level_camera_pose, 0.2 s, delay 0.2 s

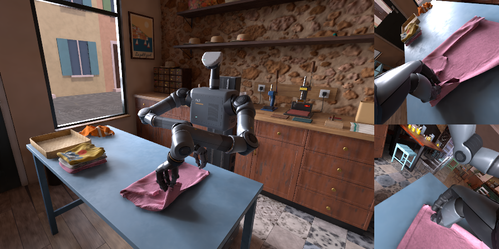R 86 511 922, 12 99 -10, 81 -16 -57, 7, tips 16 36 124, 25 60 126, 6 59 126, -14 59 121. L -56 476 678, 13 98 -11, 80 -17 -58, 0, tips 17 -44 120, 25 -58 125, 6 -57 124, -13 -52 121. Base. Camera 562, 1 30 95, 100 -2 0
R521628480512599490581484443007t500500500i500500500m500500500r500500500 L486619420513598489580483442000t500500500i500500500m500500500r500500500 B500500500

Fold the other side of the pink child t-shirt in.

R525628478505600496582493443035t500485500i501513499m500513499r499513500 L486619419t504476488i498520491m500509496
